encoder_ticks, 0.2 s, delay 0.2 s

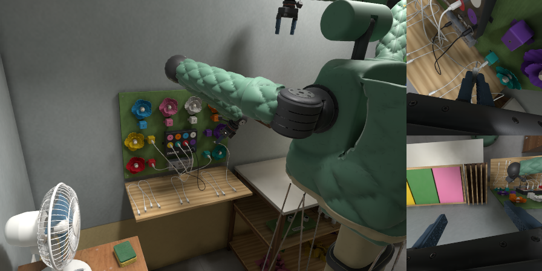R joints -18 136 40 101 -46 93 -144, 659 -338 883, 0 0 -100, 0 100 0, 110. L joints 98 14 -126 106 58 -76 -47, 748 -8 264, 48 28 -83, 50 -87 0, 10. Torso joints 902. Base. Camera -402 910 906, 76 -53 -38, -56 -83 5
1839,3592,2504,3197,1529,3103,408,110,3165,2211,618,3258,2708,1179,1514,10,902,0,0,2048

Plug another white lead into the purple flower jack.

1838,3592,2504,3196,1528,3103,407,110,3185,2291,613,3283,2594,1374,1208,0,902,0,0,2048
